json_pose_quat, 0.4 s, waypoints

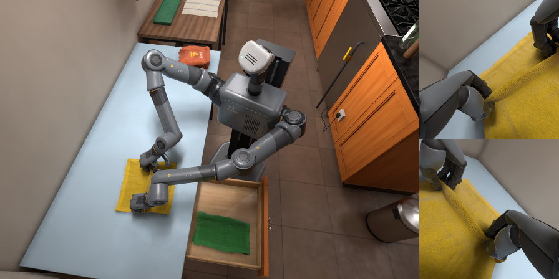R 495 -308 819, -1 0 -100, 67 -74 -1, 2, tips 18 42 121, 25 60 124, 6 60 124, -13 56 121. L 658 -224 818, 0 0 -100, -47 88 0, 2, tips 18 -42 121, 25 -60 124, 6 -60 124, -13 -56 121. Base. Camera 777 167 1841, -48 -25 -84, -50 87 2
{"right": {"position": [0.495, -0.308, 0.819], "rotation": [0.001, -0.933, -0.359, 0.005], "gripper": 0.002, "thumb": [0.018, 0.042, 0.121], "index": [0.025, 0.060, 0.124], "middle": [0.006, 0.060, 0.124], "ring": [-0.013, 0.056, 0.121]}, "left": {"position": [0.658, -0.224, 0.818], "rotation": [0.001, -0.241, 0.971, -0.001], "gripper": 0.002, "thumb": [0.018, -0.042, 0.121], "index": [0.025, -0.060, 0.124], "middle": [0.006, -0.060, 0.124], "ring": [-0.013, -0.056, 0.121]}, "base": [0.000, 0.000, 0.000]}

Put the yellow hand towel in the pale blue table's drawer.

{"right": {"position": [0.495, -0.308, 0.829], "rotation": [0.002, -0.933, -0.359, 0.007], "gripper": 0.000, "thumb": [0.020, 0.060, 0.113], "index": [0.024, 0.045, 0.119], "middle": [0.006, 0.052, 0.121], "ring": [-0.013, 0.055, 0.121]}, "left": {"position": [0.659, -0.224, 0.830], "rotation": [0.001, -0.241, 0.971, 0.000], "gripper": 0.000, "thumb": [0.020, -0.060, 0.113], "index": [0.024, -0.046, 0.119], "middle": [0.006, -0.054, 0.122]}}
